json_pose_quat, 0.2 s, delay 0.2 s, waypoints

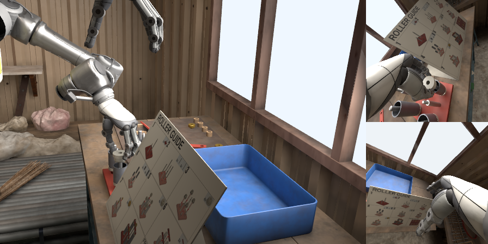R 596 -373 470, 0 0 -100, 100 -7 0, 104, tips 9 -10 133, 25 112 135, 7 113 135, -11 113 131. L 541 -120 129, 0 1 -100, -89 45 0, 34, tips 14 -26 134, 26 -75 135, 7 -76 135, -11 -47 60. Base. Camera 715 -1088 569, 0 94 -33, 100 1 4
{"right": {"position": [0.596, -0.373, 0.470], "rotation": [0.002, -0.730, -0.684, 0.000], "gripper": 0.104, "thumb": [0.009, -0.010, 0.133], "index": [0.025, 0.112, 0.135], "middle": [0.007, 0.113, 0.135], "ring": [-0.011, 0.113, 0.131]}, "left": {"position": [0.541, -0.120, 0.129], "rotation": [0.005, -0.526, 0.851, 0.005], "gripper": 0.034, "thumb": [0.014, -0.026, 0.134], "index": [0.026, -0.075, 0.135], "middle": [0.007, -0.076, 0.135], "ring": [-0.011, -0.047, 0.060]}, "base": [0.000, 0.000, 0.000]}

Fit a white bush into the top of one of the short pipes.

{"right": {"rotation": [0.002, -0.728, -0.685, 0.001]}, "left": {"position": [0.540, -0.120, 0.119], "rotation": [0.000, -0.523, 0.852, 0.000], "gripper": 0.020, "thumb": [0.014, -0.035, 0.132], "index": [0.025, -0.071, 0.134], "middle": [0.007, -0.070, 0.134], "ring": [-0.011, -0.046, 0.060]}, "base": [0.000, 0.000, -0.001]}
